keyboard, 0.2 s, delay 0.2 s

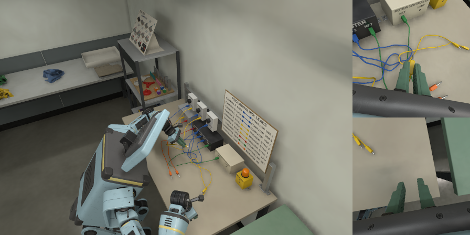R 38 1166 647, 31 94 16, 45 0 -89, 25. L 1 1145 1129, 62 76 -18, -28 -1 -96, 9. Base. Camera 1310, -3 63 78, 100 4 0

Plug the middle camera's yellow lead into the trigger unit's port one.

L> a14 r1 w38 q4 x9
